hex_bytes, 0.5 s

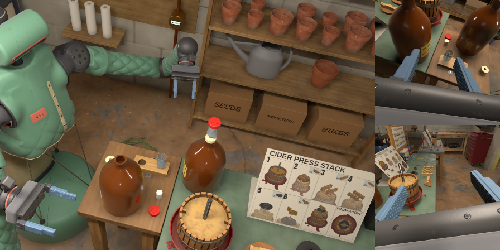R -233 892 433, 97 8 -23, -20 -24 -95, 110. L 95 1012 1016, -1 47 -88, -100 4 3, 60. Camera 1294, 8 76 65, 99 -11 0

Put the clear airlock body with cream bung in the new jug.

7FD8048018008008000006DAA20D1A7F85A87AB738
